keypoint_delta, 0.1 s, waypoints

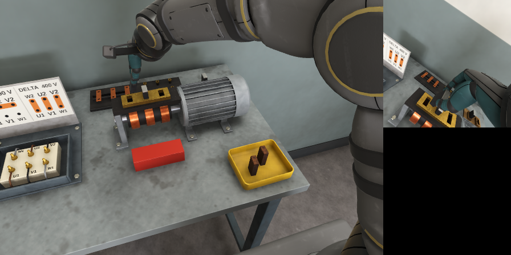R -136 351 505, -26 96 4, -26 -11 96, 12, tips 13 22 105, 13 54 105, 5 38 52. Base. Camera 1356, -1 72 69, 100 1 0

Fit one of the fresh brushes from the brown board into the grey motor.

R490513505496500511503502489t501511498i502489497m500500500 B500500500
